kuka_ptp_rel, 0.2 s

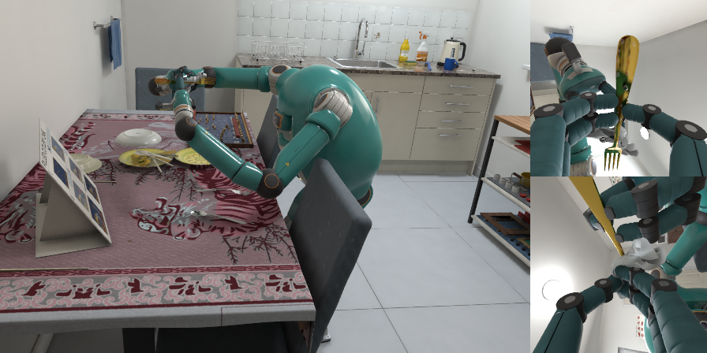R joints 96 59 -64 83 13 73 -83, 484 -21 393, -44 85 29, -31 16 -94, 0, tips 0 -4 145, 12 3 147, -12 3 148. L joints 66 32 -13 93 -40 49 -68, 541 1 383, -1 -90 43, 0 43 90, 3, tips 0 12 130, 12 -9 131, -12 -8 131. Torso joints 396. Base. Camera 744 1532 690, -30 -87 -38, -95 31 6

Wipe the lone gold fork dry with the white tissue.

R: PTP_REL {A1 -4.77, A2 7.26, A3 3.84, A4 13.32, A5 0.71, A6 -12.99, A7 -7.49}
R: SET_thumb({thumb_x 0.0, thumb_y -3.8, thumb_z 3.3})
R: SET_index({index_x 0.0, index_y 3.1, index_z 2.0})
R: SET_middle({middle_x 0.0, middle_y 3.2, middle_z 2.2})
L: PTP_REL {A1 -0.04, A2 -0.02, A3 0.11, A4 -0.22, A5 0.11, A6 0.22, A7 -0.11}
L: GRIP(0.4)
